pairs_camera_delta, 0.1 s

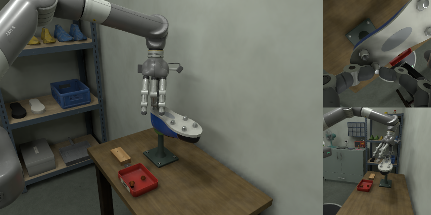R -26 -8 1009, -2 99 17, -5 17 -98, 7, tips 0 -17 158, 30 95 176, 0 13 160, -30 96 176. Camera 644, 0 -91 -41

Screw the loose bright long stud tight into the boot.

position x=-1 y=+2 z=+0 rotation rx=-0.4 ry=-0.2 rz=-0.1 grip=-7 thumb thumb_x=+0 thumb_y=-1 thumb_z=+0 index index_x=+0 index_y=+0 index_z=+0 middle middle_x=+0 middle_y=-1 middle_z=+0 ring ring_x=+0 ring_y=+1 ring_z=+0
